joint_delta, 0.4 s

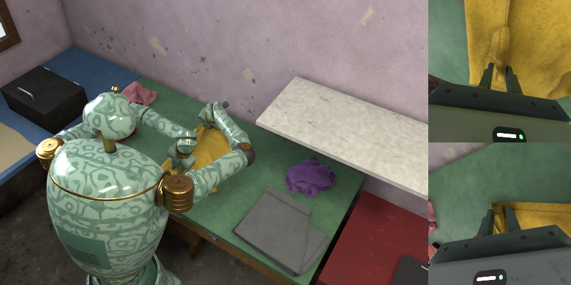R joints 95 31 -86 79 -121 65 40, 694 -116 24, 41 33 -85, -6 -92 -39, 26. L joints 107 -15 -99 85 -124 119 46, 383 -97 30, -2 27 -96, -24 -93 -26, 26. Torso joints 194. Base. Camera -551 -620 1296, 65 25 -72, 35 -94 0

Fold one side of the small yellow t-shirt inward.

R499508501507501500499500 L501492500491502501498500 B500500500
